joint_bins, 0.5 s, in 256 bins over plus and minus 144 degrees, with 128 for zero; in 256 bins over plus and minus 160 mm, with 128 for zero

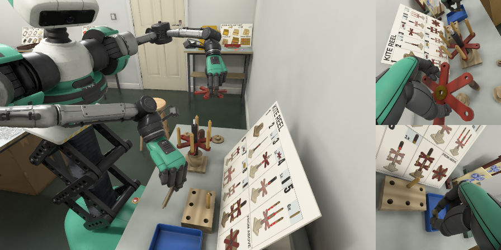R joints 111 42 -114 113 -128 83 -86, 529 -169 122, -1 -17 -99, 94 -33 4, 1, tips 15 35 124, 16 58 125, 7 44 67, -10 41 60, -21 40 55. L joints 120 69 -106 100 120 -62 -38, 512 245 233, -1 0 -100, -46 89 0, 55, tips 15 -11 125, 23 -81 126, 7 -82 126, -10 -43 56, -22 -41 51. Torso joints 219. Base. Camera 722 -513 549, -33 79 -52, 93 37 -3

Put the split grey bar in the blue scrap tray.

126 125 123 114 127 124 110 0 128 128 128 128 128 128 128 128 128 128 128 128 128 128 128 128 128 128 128 128 128 128 106 128 128 128 128 128 128 128 128 128 128 128 128 128 128 128 128 128 128 128
